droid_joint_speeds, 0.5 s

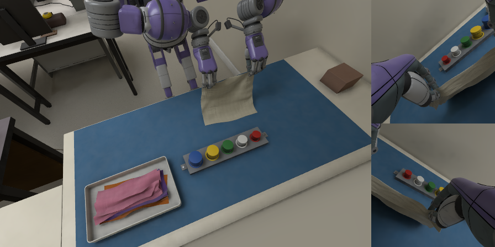R joints 132 18 -106 115 -122 85 -72, 491 19 166, 5 -1 -100, 99 -11 5, 0, tips 16 50 121, 21 62 125, 5 63 123, -13 59 121. L joints 99 61 -71 126 50 -77 58, 510 192 167, 6 3 -100, -99 11 -6, 0, tips 18 -43 123, 21 -57 124, 5 -49 125, -13 -50 122. Torso joints 409. Base. Camera 955 -207 674, -53 12 -84, 35 93 -9

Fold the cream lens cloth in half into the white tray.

[0.15, 0.09, 0.13, -0.06, 0.16, -0.02, -0.25, 1.00, 0.000, 0.000, 0.000, 0.000, 0.000, 0.000, 0.000, 0.000, 0.000, 0.000, 0.000, 0.000, 0.18, -0.07, 0.12, -0.01, 0.18, -0.20, 0.00, 1.00, 0.000, 0.000, 0.000, 0.000, 0.000, 0.000, 0.000, 0.000, 0.000, 0.000, 0.000, 0.000, 0.001, 0.000, 0.000, 0.000]
